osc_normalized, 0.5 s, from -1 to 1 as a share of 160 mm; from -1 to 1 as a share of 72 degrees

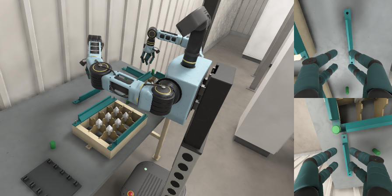R 424 -429 150, 0 0 -100, 26 97 0, 24, tips 19 -20 131, 19 20 131, -19 19 131, -19 -19 131. L 559 16 150, 0 0 -100, 97 -25 0, 23, tips 19 20 131, 19 -20 131, -19 -20 131, -19 20 131. Base. Camera -78 813 760, 27 -77 -57, -88 -44 17

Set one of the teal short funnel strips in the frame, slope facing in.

[0.000, 0.000, 0.000, 0.000, 0.000, 0.000, 0.57, 0.000, 0.000, 0.000, 0.000, 0.000, 0.000, 0.000, 0.000, 0.000, 0.000, 0.000, 0.000, 0.002, 0.000, 0.000, 0.000, 0.000, 0.000, 0.58, 0.000, 0.000, 0.000, 0.000, 0.000, 0.000, 0.000, 0.000, 0.000, 0.000, 0.000, 0.000, 0.210, -0.448, 0.108]
